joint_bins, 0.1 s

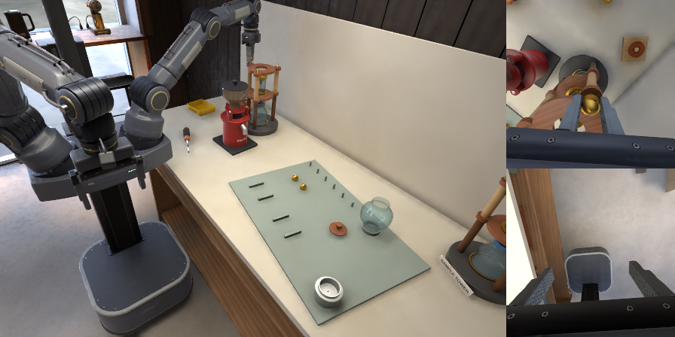R joints -33 38 -14 75 -10 76 25, 510 -57 318, 0 0 -100, 0 -100 0, 110. L joints 104 33 -14 34 17 96 103, -82 759 336, 4 -1 -100, -55 84 -3, 26. Torso joints 578. Base. Camera 1094 -131 781, -62 50 -60, 60 80 4

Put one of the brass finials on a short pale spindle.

128 128 128 128 128 128 128 255 128 128 128 129 128 127 128 0 128 128 128 128
